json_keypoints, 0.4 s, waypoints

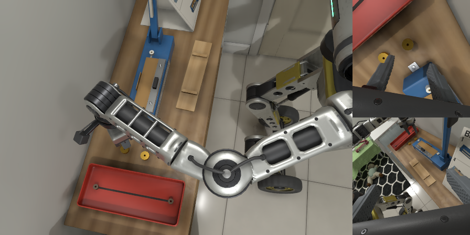R 303 -308 406, 33 79 -52, 83 -50 -23, 110. L 577 245 92, 5 3 -100, 58 -82 0, 54. Base. Camera 351 489 847, 10 -38 -92, -99 -11 -6
{"right": {"points": [263.5, -402.5, 468.4, 248.9, -275.3, 421.2, 357.2, -340.5, 390.9]}, "left": {"points": [570.9, 242.0, 211.8, 598.0, 215.0, 92.1, 555.2, 275.8, 91.8]}, "base": [0.0, 0.0, 0.000]}

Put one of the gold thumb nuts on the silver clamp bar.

{"right": {"points": [263.7, -402.7, 468.3, 248.9, -275.5, 421.1, 357.3, -340.7, 390.8]}, "left": {"points": [582.6, 261.9, 168.9, 606.4, 233.3, 48.9, 558.4, 290.1, 48.8]}, "base": [-0.2, 0.0, 0.000]}
